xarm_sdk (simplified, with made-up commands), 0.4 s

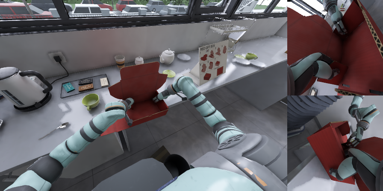R 445 -324 882, 37 -4 -93, 5 100 -2, 15, tips 12 31 102, 18 59 105, 3 58 104. L 469 -124 888, 32 -2 -95, -58 79 -21, 0, tips 14 -42 102, 18 -52 104, 4 -52 104. Base. Head -25 42. Camera 125 -38 1380, 59 -31 -74, -42 -91 5
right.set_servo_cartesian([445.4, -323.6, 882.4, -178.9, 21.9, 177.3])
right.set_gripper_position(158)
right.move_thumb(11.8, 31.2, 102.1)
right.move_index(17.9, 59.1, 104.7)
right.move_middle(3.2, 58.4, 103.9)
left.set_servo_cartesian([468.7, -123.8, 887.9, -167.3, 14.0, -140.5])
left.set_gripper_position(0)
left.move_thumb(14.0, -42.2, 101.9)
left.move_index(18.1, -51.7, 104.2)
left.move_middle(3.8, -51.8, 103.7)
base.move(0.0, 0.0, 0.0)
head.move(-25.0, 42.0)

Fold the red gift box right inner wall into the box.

right.set_servo_cartesian([445.7, -323.1, 884.9, -183.6, 21.9, 175.5])
right.set_gripper_position(0)
right.move_thumb(13.8, 53.1, 92.1)
right.move_index(17.4, 46.8, 101.0)
right.move_middle(3.4, 53.5, 102.3)
left.set_servo_cartesian([469.0, -123.6, 883.3, -167.7, 14.0, -140.7])
left.move_thumb(16.7, -57.4, 93.8)
left.move_index(16.8, -33.9, 96.3)
left.move_middle(4.3, -46.5, 101.7)
